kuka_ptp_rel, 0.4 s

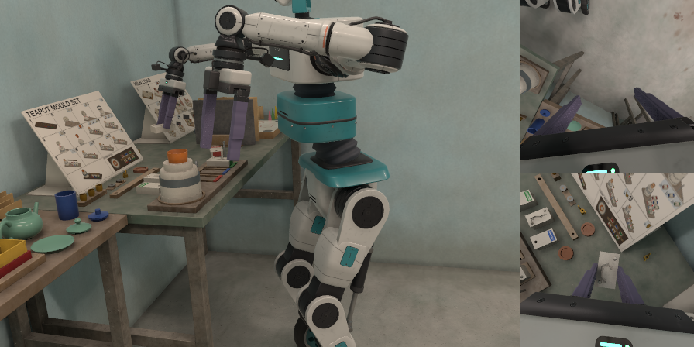R joints 78 86 -81 102 -90 68 -5, 469 -458 132, 33 12 -94, 35 -94 0, 45. L joints 135 83 -120 116 -88 93 -134, 406 421 233, 20 6 -98, -26 97 0, 128. Torso joints 367. Base. Camera 571 1492 496, -22 -93 -29, -97 25 -6

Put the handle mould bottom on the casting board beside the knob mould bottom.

R: PTP_REL {A1 4.45, A2 -7.11, A3 -6.44, A4 15.32, A5 -15.06, A6 2.69, A7 39.73}
R: GRIP(35.2)
L: PTP_REL {A1 -0.91, A2 0.12, A3 0.86, A4 0.06, A5 -0.16, A6 0.02, A7 0.01}
SET_torso({t1 0.8})
